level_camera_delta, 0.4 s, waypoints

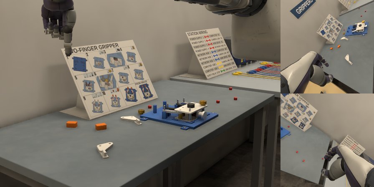R 514 103 1615, 0 100 0, -72 0 69, 33, tips 15 23 124, 24 71 125, 7 70 125, -10 40 66, -21 39 60. L -175 104 888, 1 100 1, 20 0 -98, 17, tips 15 -25 124, 15 -70 126, 7 -44 74, -10 -40 66, -22 -39 59. Base. Camera 1233, 0 24 97, 100 2 0

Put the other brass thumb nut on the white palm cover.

R500500500t500500500r500500500l501500499 L500500500500500500560t500533500i505467500m498458550r500500500l501500499
